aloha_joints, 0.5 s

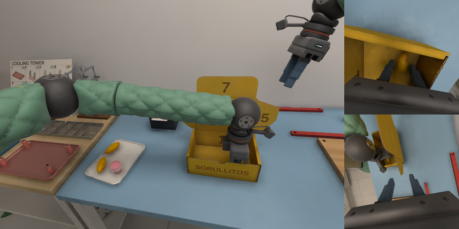R joints 99 47 -94 82 114 -89 -58, 877 -297 1071, -15 30 -94, 99 7 -13, 40. L joints 83 10 -97 88 82 -81 -6, 743 -178 821, 0 0 -100, -100 -8 0, 41. Torso joints 644. Camera 304 -144 1310, 78 30 -55, 30 -95 -9
[1.443, 0.177, -1.702, 1.543, 1.436, -1.414, -0.108, 0.37, 1.722, 0.816, -1.648, 1.427, 1.997, -1.556, -1.006, 0.37, 0.644]

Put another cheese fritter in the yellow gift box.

[1.509, 0.205, -1.653, 1.593, 1.495, -1.477, -0.082, 0.37, 1.723, 0.816, -1.648, 1.430, 1.996, -1.556, -1.004, 0.37, 0.644]
